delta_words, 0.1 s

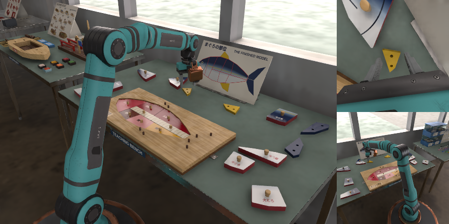R 85 622 1387, 0 100 0, 96 0 27, 59. Base. Camera 663, -1 49 87, 100 3 0

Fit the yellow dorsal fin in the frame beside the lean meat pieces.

R down 23 tipaway 0 B500500500
